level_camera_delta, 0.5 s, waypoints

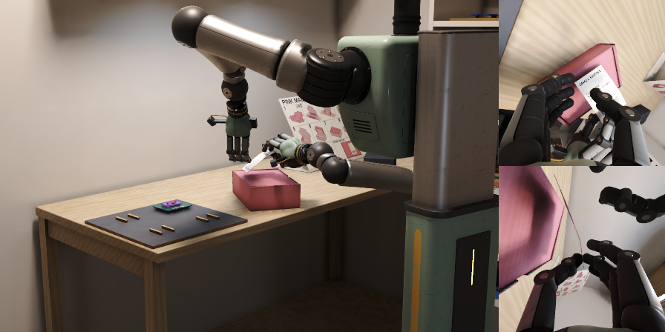R 72 408 2127, -54 11 83, -32 -94 -9, 0, tips 0 -7 145, 23 17 146, 0 8 146, -23 17 146. L -22 403 2073, 9 91 41, 27 -42 87, 24, tips 0 22 145, 23 -20 147, 0 -19 146, -23 -20 147. Base. Camera 563, 0 21 98, 100 1 0

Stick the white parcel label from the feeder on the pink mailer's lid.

R502501501500500500500t500503499i500500500m500496498r500499500 L500500500500499500501t500500500i500500499m500500500r500500500 B499500500
